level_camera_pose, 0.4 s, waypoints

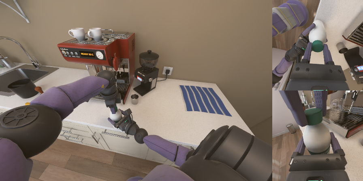R -115 436 282, -78 4 63, 63 0 78, 63. L -110 368 278, 0 100 0, -7 0 100, 31. Camera 543, 0 67 75, 100 0 0
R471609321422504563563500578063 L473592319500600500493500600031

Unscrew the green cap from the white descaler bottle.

R471609321432503573573500568058 L472592319500600501422500562000
